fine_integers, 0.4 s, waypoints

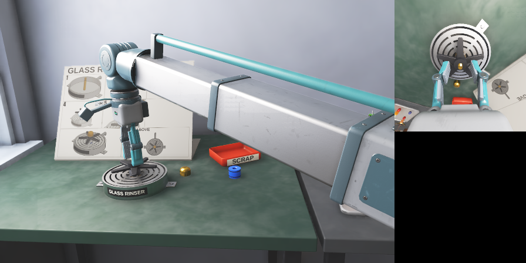R 870 -134 77, -1 0 -100, 93 -37 0, 46. Base. Camera 270 370 362, 59 -75 -29, -79 -61 -6
86978,-13358,7675,26032,17582,-109,4587,0,0,0

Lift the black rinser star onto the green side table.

86978,-13361,6862,26026,17592,-76,4586,-1,3,0
